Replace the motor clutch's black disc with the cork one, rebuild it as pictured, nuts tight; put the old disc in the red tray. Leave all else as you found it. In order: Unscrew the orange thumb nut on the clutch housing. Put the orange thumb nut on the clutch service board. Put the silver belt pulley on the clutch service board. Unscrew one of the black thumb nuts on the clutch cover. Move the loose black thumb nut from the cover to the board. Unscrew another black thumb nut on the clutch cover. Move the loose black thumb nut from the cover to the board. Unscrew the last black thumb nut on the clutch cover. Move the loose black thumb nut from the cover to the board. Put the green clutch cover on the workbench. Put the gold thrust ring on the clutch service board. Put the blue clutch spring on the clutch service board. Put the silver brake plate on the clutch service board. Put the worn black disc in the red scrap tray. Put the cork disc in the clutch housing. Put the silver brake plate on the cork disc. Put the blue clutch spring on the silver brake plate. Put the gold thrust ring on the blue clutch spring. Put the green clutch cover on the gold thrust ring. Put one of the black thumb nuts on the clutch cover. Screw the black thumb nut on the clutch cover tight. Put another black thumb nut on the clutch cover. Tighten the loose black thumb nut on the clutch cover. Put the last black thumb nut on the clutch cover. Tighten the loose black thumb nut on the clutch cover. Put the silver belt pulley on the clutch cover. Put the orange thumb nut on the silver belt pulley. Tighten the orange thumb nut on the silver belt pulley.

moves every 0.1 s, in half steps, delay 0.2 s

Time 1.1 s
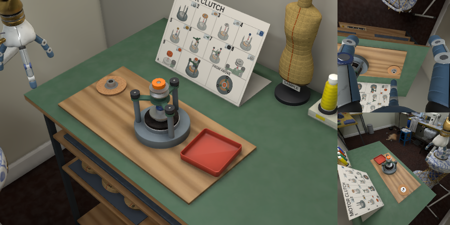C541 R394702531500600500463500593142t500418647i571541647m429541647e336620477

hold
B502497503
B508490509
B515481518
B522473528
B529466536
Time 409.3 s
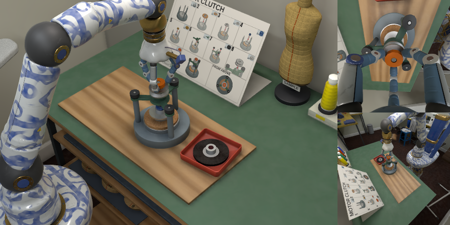C541 R484721533500600500410500455039t500473647i524514647m476513647e432646472

R500500500500500500500t500501500i499499500m502499499
R500500500t500504498i495497497m507497497
Rt500508496i490494495m512494494
Rt500510496i487492494m515492494
R500498498500512500500t500509497i488493495m513493495
R500498498500536500500t500507498i490494496m511495496
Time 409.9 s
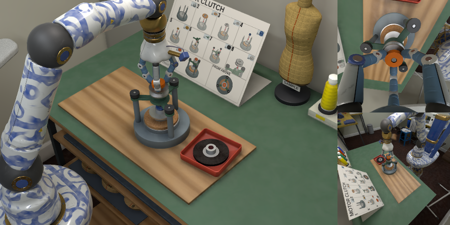C541 R484721533500600500412500452035t500475646i522513646m478512647e432646472

R500498500500554500500i490495496
R500498500500558500500
R500500500500558500500t500507497i490496496m510494495
R500500498500558500500
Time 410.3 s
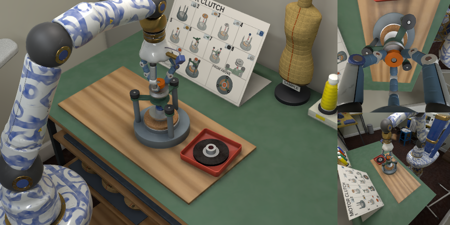C541 R484721533500600500402500480035t500475646i523512646m478513647e431646472

R500498498500556500500
R500498500500556500500
R500498500500558500500
R500498500500558502500
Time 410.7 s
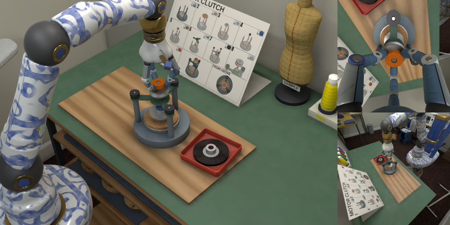C541 R484721533500600500403500524035t500475646i523512646m478513646e430646473

R500498500500558502500
R500498500498556500500
R500498500498556500500i489496496m509493496
R500498500500558500500
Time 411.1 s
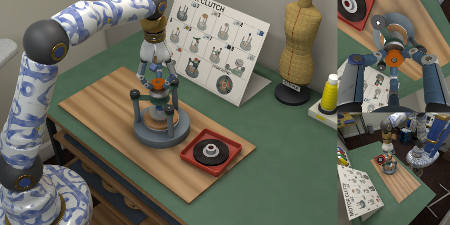C541 R484721533500600500426500567035t500475646i523513646m478513646e429646474

R500498500500558500500
R500498500500558500500
R500498500500558500500
R500498500500558500500
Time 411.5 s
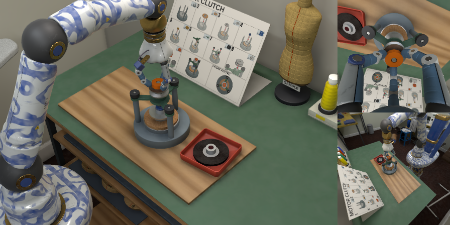C541 R484721533500600500462500593035t500475646i523513646m478512646e428645475

R500498500500558500500
R500498500500556500500
R500498500500556500500
R500498500500558500500
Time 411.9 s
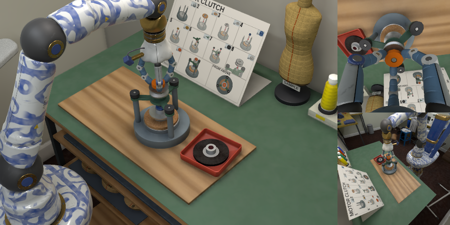C541 R484721533500600500500500600035t500475646i523513646m478512646e427645476

R500498500500558500500
R500498500500558500500
R500498500500558500500
R500498500500558500500
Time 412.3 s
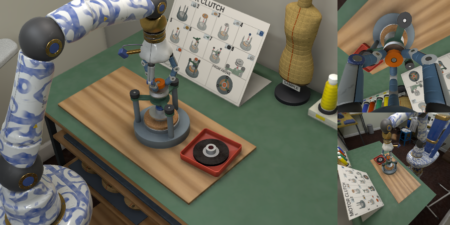C541 R484721533499600500543500590035t500475646i523513646m478512646e426645477

R500500500500558500500
R500500500500556500500
R500498500500556500500
R500498500500558500500t500508497i487497495
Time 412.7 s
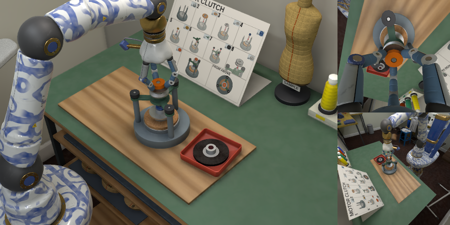C541 R484721533500600500578500563035t500475646i523512646m478512646e426645478

R500498500500558500500t500509497i486498495m510491496
R500500500500558500500t500510496i484498494m510489495
R500500500500550500500t500511496m510487494
R500498500500534500500m509486494
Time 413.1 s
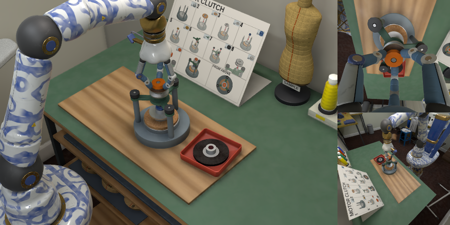C541 R484721533500600500597500524034t500475646i522511646m480515646e425645479

R500500500500498500500i484499494
Ri483499494m508485494
hold
hold
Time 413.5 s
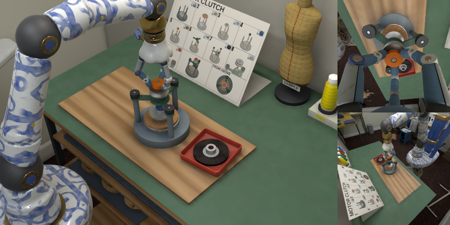C541 R484721533500600500599500511033t500476646i522511646m480514646e425645479

hold
R500500498500516500500
R500500498500530500500i484499495m509485494
R500500498500536500500
R500500500500534500500
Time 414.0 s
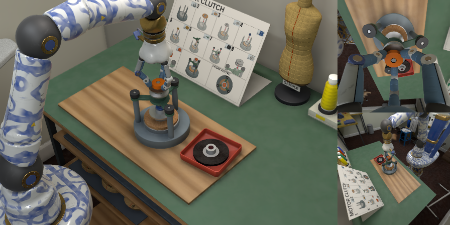C541 R484721533500600500600500504033t500476646i522511646m480514646e424645479

R500500500500522500500i481502494m508484494
hold
hold
R500498500500502500500t500508497i487498496m508491496
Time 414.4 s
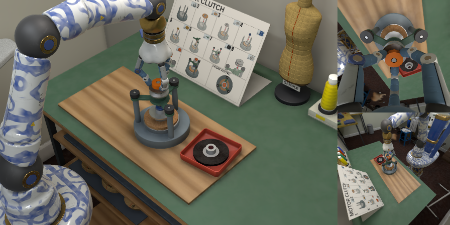C541 R483721533500600500599500486033t500476646i523509646m481515646e424645479

Rt500503499i495501499m502495499
R500498500500502500500t500499500i500501500m499500500
Rt500499500i501501500m498500500
Rt500498500i501502500m498500500
Rt500498500i501502500m498500500
Rt500495500i503504500m495502500
R500496500i502504500m495501500
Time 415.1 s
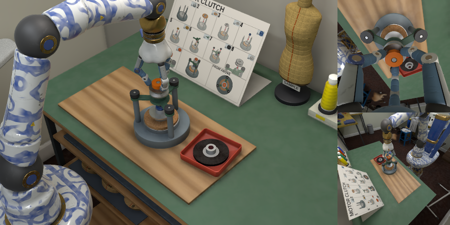C541 R483721533500600500599500486039t500473646i526510646m479516647e424645479

R500480500i502504500m495500500
R498460498i500503500m497499500
R493438491i500502500
R480428482
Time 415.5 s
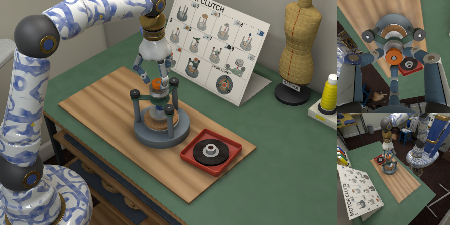C541 R483716533500600500599500486047t500469646i528514647m473517647e423645478

R461440464i500501500
R452460455
R459478462
R474488475
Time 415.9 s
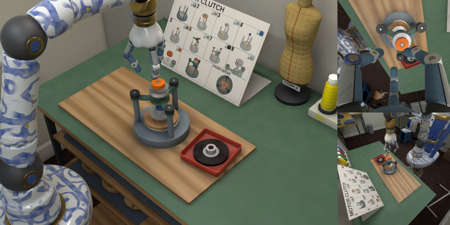C541 R476703526500600501599500486047t500469646i528516647m473516647e416641471

hold
hold
hold
R500500500
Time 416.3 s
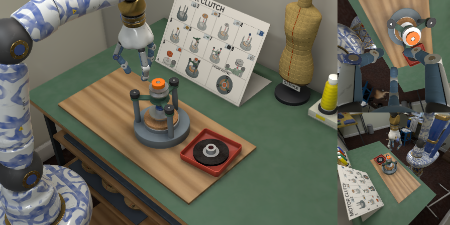C541 R473702523500600500599500486047t500469646i528516647m473516647e412640468

hold
hold
hold
hold
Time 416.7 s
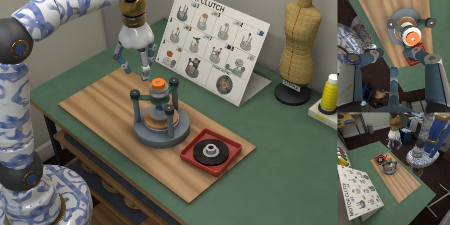C541 R472702523500600500599500486047t500469646i528516647m473516647e413640468

hold
hold
hold
hold
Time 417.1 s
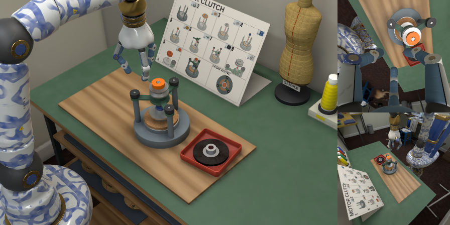C541 R472702523500600500599500486047t500469646i528516647m473516647e413640468

done
